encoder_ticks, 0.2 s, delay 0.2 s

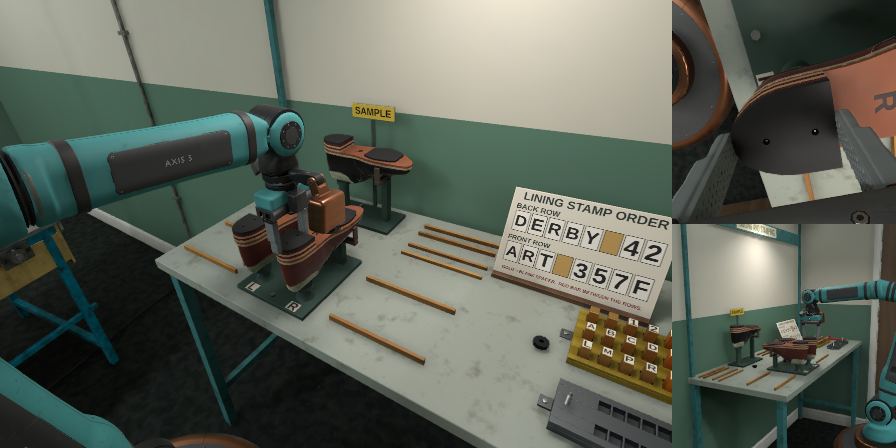R joints 21 -18 114 0 84 84, 447 -145 181, 0 1 -100, 97 -26 -1, 72. Camera -123 -499 611, 78 34 -52, 36 -93 -7
2285,1849,3343,2052,3004,3005,72

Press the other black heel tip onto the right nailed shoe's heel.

2284,1849,3342,2051,3006,3006,83
